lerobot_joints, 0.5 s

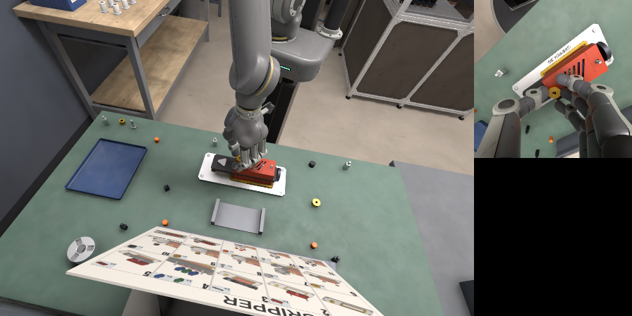R joints 21 32 37 133 -52 32 -24, 429 89 99, 0 0 -100, 37 93 0, 20, tips 0 -20 175, 30 14 176, 0 24 178, -30 14 176. Torso joints 863. Base. Camera 817 231 641, -56 -22 -80, -47 88 9
{"j1.pos": 20.6, "j2.pos": 31.7, "j3.pos": 37.4, "j4.pos": 133.4, "j5.pos": -51.9, "j6.pos": 32.0, "j7.pos": -23.9, "grip.pos": 13, "thumb_x.pos": 0.0, "thumb_y.pos": -20.1, "thumb_z.pos": 175.0, "index_x.pos": 30.3, "index_y.pos": 13.8, "index_z.pos": 175.6, "middle_x.pos": 0.0, "middle_y.pos": 23.6, "middle_z.pos": 178.4, "ring_x.pos": -30.3, "ring_y.pos": 14.5, "ring_z.pos": 176.4, "t1.pos": 863.5, "forward.pos": 0.0, "left.pos": 0.0, "turn_left.pos": 0.0}

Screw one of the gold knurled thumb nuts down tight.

{"j1.pos": 9.8, "j2.pos": 28.1, "j3.pos": 25.4, "j4.pos": 133.6, "j5.pos": -37.2, "j6.pos": 27.3, "j7.pos": 24.9, "grip.pos": 4, "thumb_x.pos": 0.0, "thumb_y.pos": -16.6, "thumb_z.pos": 174.1, "index_x.pos": 30.3, "index_y.pos": 15.8, "index_z.pos": 177.4, "middle_x.pos": 0.0, "middle_y.pos": 16.7, "middle_z.pos": 176.8, "ring_x.pos": -30.3, "ring_y.pos": 15.9, "ring_z.pos": 177.5, "t1.pos": 863.2, "forward.pos": 0.0, "left.pos": 0.0, "turn_left.pos": 0.0}
